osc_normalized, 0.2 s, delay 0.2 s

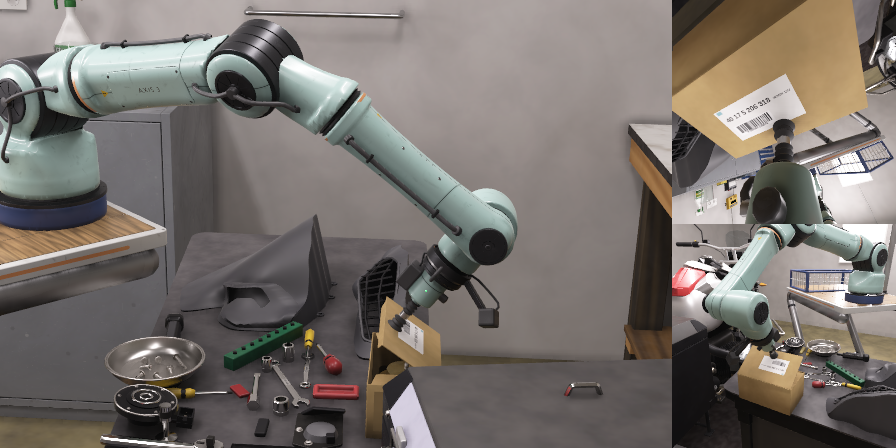R 521 -569 131, -42 43 -80, -83 -53 16, 40. Camera -433 -1533 735, 62 71 -32, 76 -65 2

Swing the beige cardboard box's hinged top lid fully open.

[0.019, -0.020, 0.037, 0.025, 0.023, -0.001, -1.00]
